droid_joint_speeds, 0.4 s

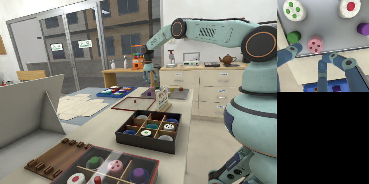R joints 35 62 43 4 69 -86, 549 -399 78, 0 0 -100, 66 75 0, 29, tips 0 -52 146, 7 3 146, -7 3 146. Torso joints 290. Base. Camera 196 653 320, 38 -88 -27, -92 -38 -7

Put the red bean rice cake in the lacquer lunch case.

[-0.01, 0.10, 0.02, 0.00, -0.12, 0.00, 0.82, 0.000, 0.000, 0.000, 0.000, 0.000, 0.000, 0.000, 0.000, 0.000, 0.000, 0.000, 0.000, 0.000]
